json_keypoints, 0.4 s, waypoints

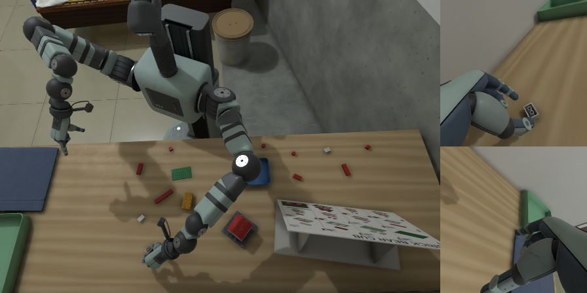R 416 -200 195, 0 0 -100, 100 0 0, 61, tips 13 -11 103, 13 89 104, 5 37 62, -9 33 55. L 631 184 36, -10 -52 -85, -97 25 -4, 21, tips 13 -16 104, 12 -63 105, 5 -36 62, -8 -34 56. Base. Camera 581 475 1037, -37 -21 -91, -40 91 -4
{"right": {"points": [416.3, -199.9, 314.8, 375.9, -199.9, 194.9, 456.6, -200.0, 194.8], "thumb": [12.7, -10.6, 103.2], "index": [13.0, 88.8, 103.9], "middle": [5.3, 36.6, 62.4], "ring": [-8.6, 33.3, 55.4]}, "left": {"points": [642.8, 245.6, 137.8, 611.3, 188.8, 35.0, 650.6, 178.8, 36.5], "thumb": [12.6, -16.2, 104.2], "index": [12.3, -62.6, 105.0], "middle": [5.4, -36.2, 62.1], "ring": [-8.3, -33.7, 55.5]}, "base": [0.0, 0.0, 0.000]}

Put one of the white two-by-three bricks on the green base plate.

{"right": {"points": [416.3, -200.1, 314.7, 375.9, -200.1, 194.7, 456.8, -200.1, 194.7], "thumb": [12.5, -10.3, 103.3], "index": [13.8, 89.0, 104.3], "middle": [5.3, 36.6, 62.3], "ring": [-8.6, 33.3, 55.3]}, "left": {"points": [642.9, 232.7, 121.1, 611.5, 175.9, 18.1, 650.8, 165.8, 19.7], "thumb": [12.7, -16.1, 104.2], "index": [12.2, -62.6, 105.0], "middle": [5.4, -36.0, 62.4], "ring": [-8.3, -33.7, 55.6]}}
